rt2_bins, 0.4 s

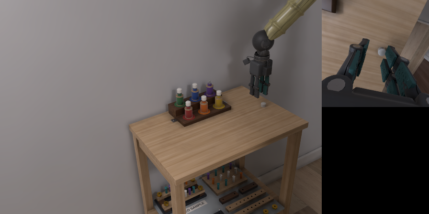R 675 -227 80, 0 0 -100, -24 -97 -1, 36. Base. Camera -37 897 776, 68 -54 -50, -66 -75 -8

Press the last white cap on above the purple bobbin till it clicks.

0 117 115 105 128 128 128 173 128 128 128
